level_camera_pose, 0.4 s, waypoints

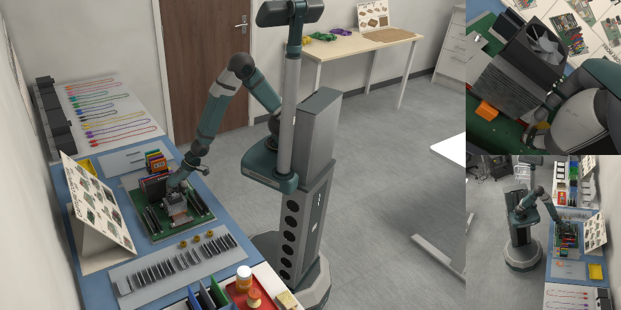R -233 1011 1162, 0 100 0, -92 0 -40, 6, tips 15 31 125, 16 61 125, 6 43 74. Base. Camera 1064, 0 57 82, 100 1 0
R442753541500600500408500460006t500500500i500500500m500500500 B500500500

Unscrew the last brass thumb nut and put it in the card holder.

R438753547500600500406500466006t499502500i500501500m500500501
